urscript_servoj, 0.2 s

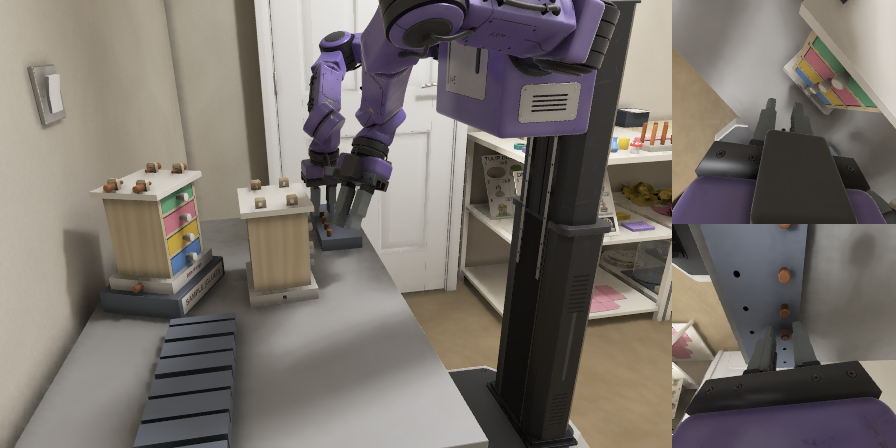R joints 87 35 65 112 46 91 -47, 410 -129 54, 3 -17 -98, 98 19 0, 25. L joints 103 26 55 128 31 102 -64, 395 135 117, 38 33 -86, 66 -75 0, 24. Torso joints 790. Base. Camera 520 936 428, -12 -92 -36, -99 14 -3
servoj([1.5117, 0.6051, 1.1428, 1.9465, 0.8096, 1.5823, -0.8138]) # right
rq_move(186) # right
servoj([1.8029, 0.4599, 0.9522, 2.2310, 0.5438, 1.7735, -1.1247]) # left
rq_move(189) # left
set_torso([0.790])
set_base([0.000, 0.000, 0.0000])

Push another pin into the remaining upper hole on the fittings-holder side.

servoj([1.4903, 0.5996, 1.1381, 1.9307, 0.7969, 1.5670, -0.8083]) # right
rq_move(192) # right
servoj([1.8020, 0.4597, 0.9515, 2.2308, 0.5426, 1.7730, -1.1237]) # left
